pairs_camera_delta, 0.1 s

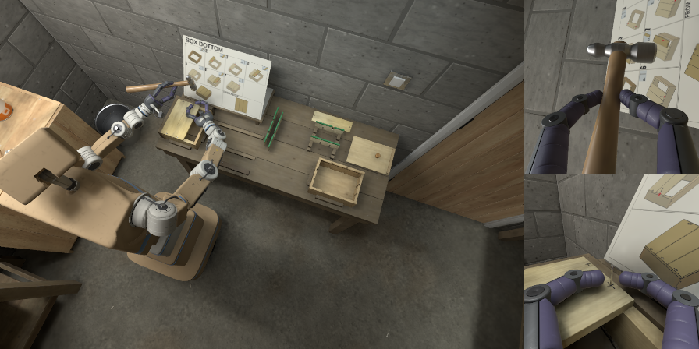R -348 -360 1495, -56 -78 29, 83 -53 17, 15, tips 0 -16 130, 0 16 130. L -401 -399 1332, 76 -65 -6, 24 19 95, 15, tips 0 16 145, 0 -16 146. Base. Camera 1385, -1 -31 -95

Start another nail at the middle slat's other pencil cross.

R: position x=+3 y=+5 z=-3 thumb thumb_x=+0 thumb_y=+0 thumb_z=+0 index index_x=+0 index_y=+0 index_z=+0 | L: position x=-1 y=-1 z=-1 rotation rx=+0.1 ry=+0.3 rz=-0.1 grip=-15 thumb thumb_x=+0 thumb_y=-27 thumb_z=-14 index index_x=+0 index_y=+37 index_z=-23 | base forward=+0 left=+0 turn_left=+0.0
